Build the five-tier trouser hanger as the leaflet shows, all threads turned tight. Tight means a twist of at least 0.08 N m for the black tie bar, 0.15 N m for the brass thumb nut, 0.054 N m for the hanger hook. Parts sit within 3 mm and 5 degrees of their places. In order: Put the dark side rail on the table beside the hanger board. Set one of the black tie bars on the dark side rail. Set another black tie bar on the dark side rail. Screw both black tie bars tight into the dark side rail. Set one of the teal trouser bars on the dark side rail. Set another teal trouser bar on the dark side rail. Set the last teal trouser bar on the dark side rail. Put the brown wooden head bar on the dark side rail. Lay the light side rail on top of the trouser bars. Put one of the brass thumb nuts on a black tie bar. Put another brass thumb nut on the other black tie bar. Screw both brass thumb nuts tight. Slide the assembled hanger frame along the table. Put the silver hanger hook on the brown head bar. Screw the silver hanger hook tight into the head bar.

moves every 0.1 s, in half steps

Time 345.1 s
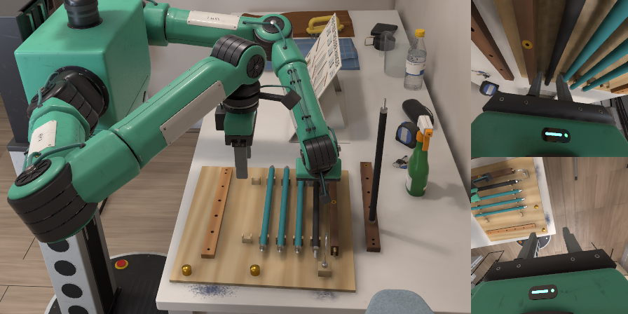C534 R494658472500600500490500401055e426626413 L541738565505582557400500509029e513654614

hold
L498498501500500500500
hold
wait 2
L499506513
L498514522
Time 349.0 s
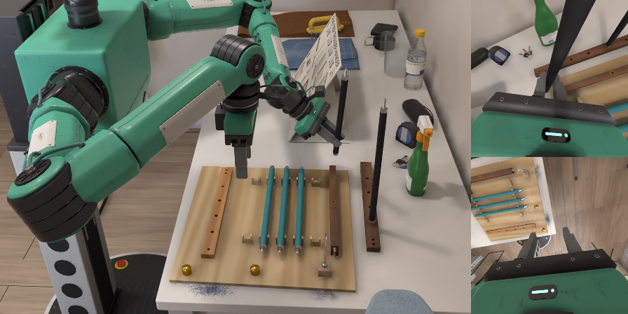C534 R494658472500600500490500401055e426626413 L560721589575564486458531415015e500659682

L531488542453456490500e476538526
L530490538459460494500
L530494533464466497500
L543506522473474497500
L559516514480482499500
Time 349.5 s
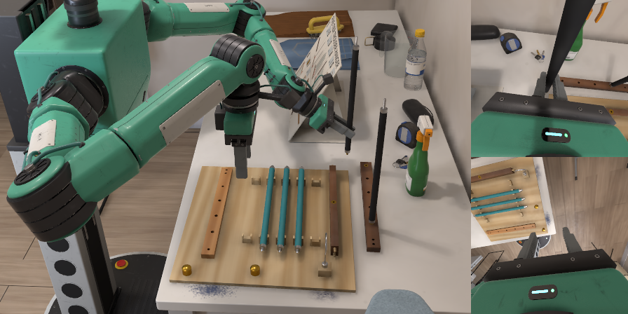C534 R494658472500600500490500401055e426626413 L570721597582557491488503401015e495668687

L565520503489490500500e514510475
L559520498
L543522496
L525522497
L508512499
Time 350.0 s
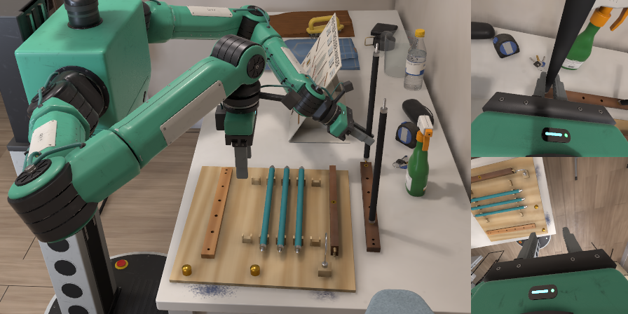C534 R494658472500600500490500401055e426626413 L582727596582557492491500400015e498671681

hold
hold
L498498501
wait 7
L496500501
L498504501
L499508503
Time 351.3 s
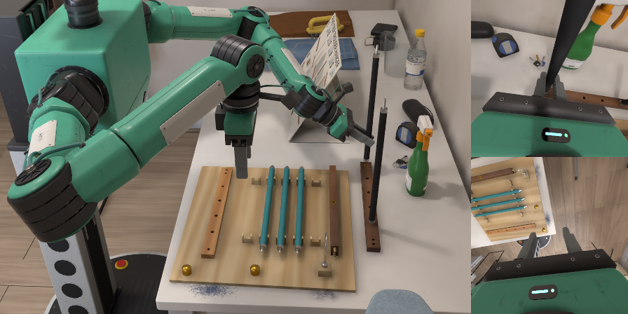C534 R494658472500600500490500401055e426626413 L582728596582557492490500400015e498672681

L499508503
L499506503
L499506503
L499508503
L498508501
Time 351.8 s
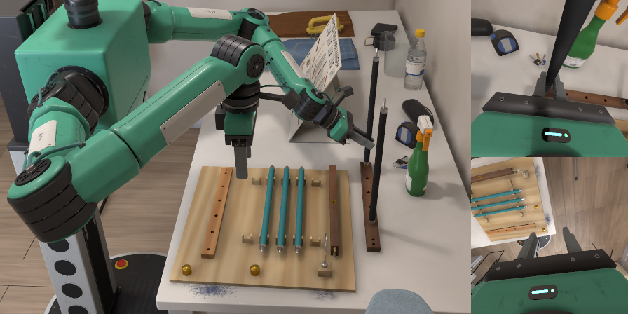C534 R494658472500600500490500401055e426626413 L582730597582557492490500400015e498673681

L498508501
L498508501
L499508503
L499498503
hold
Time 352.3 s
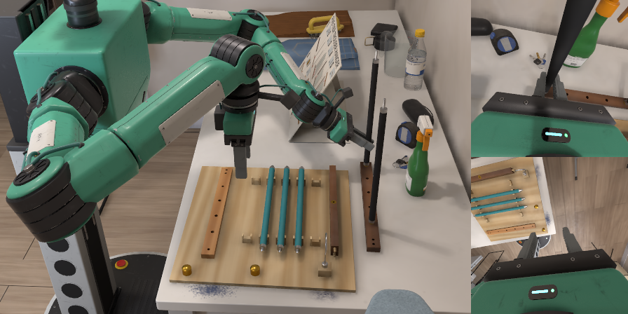C534 R494658472500600500490500401055e426626413 L582731596582557492490500400015e498674680

hold
hold
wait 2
L498498501498500501514
hold
hold
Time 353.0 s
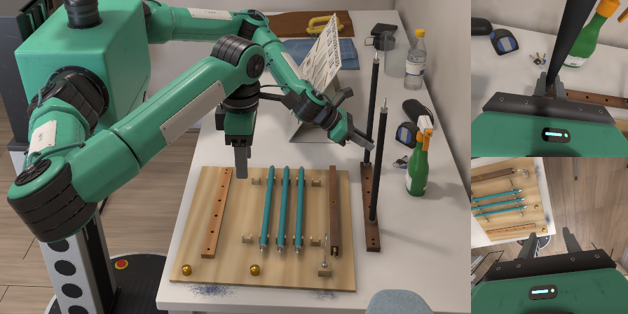C534 R494658472500600500490500401055e426626413 L582731596582557492490500400015e497674680

hold
hold
hold
L488496502
L474492504
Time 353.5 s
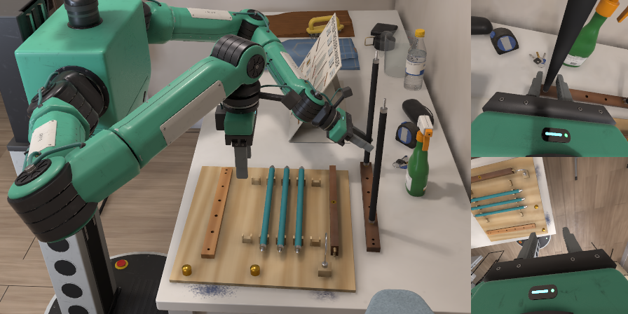C534 R494658472500600500490500401055e426626413 L581731597582557492490500400029e497674681

L453484507498498501500
L437472509497496503500e487490527
L435454510488490509506e489482526
L449436507479480517500e495476519
L464422506471472524505e501470513
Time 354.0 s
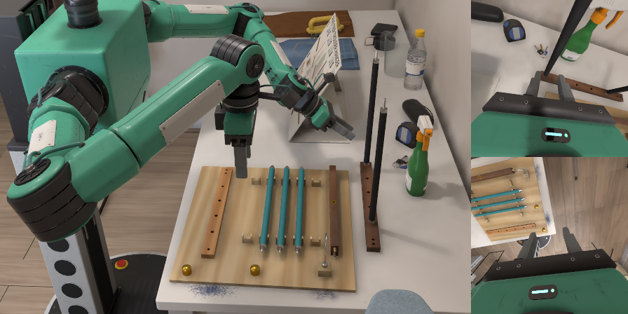C534 R494658472500600500490500401055e426626413 L567720598577563493501488401040e494671687

L474412504466466528500e505468507
R505498509 L480412503462460530500e508472499
R519496521500498500500 L486420503461456532500e512476491
R536494538 L491428504464454533500e516476485
R555492554500496500500 L494430502465452533500
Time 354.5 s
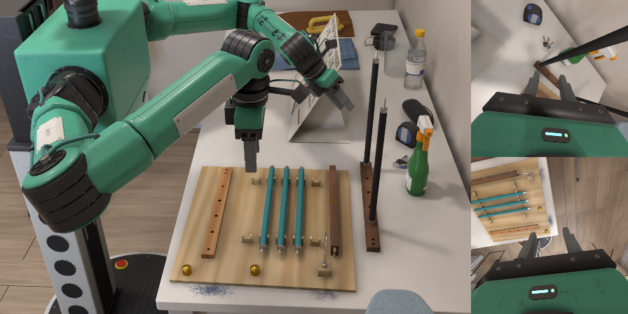C534 R500658477500600500491500400055e431624415 L563699599560580495544463418040e496663687

R572492569500494500500 L493432503467450532500
R585490581499494498500 L493430503470448533500
R589488586499494498500e601464566 L493432503474448532500
R590488588499492498500e601466577 L493430503477446530500
R592488589499492498500e598474582 L491430504482444531500
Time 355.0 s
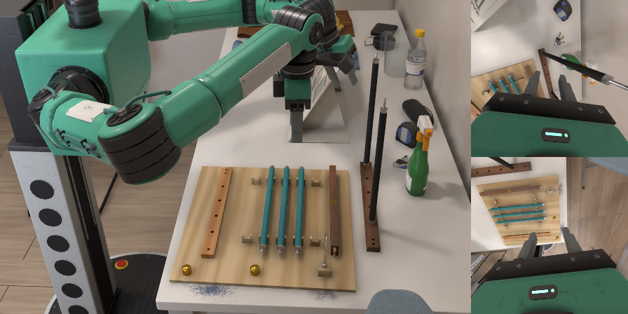C534 R523656498499600500497500400055e456615430 L561682599536593497585466459040e501658681

R592490587501494497500e594482588 L490430502484444530500
R592490589501494497500e588484595 L492428501486442531500e522450463
R592490589501492497500 L496430501488440530500
R592488587499492498500 L504430500492442529504
R592488587499494498500 L514436499496446527500
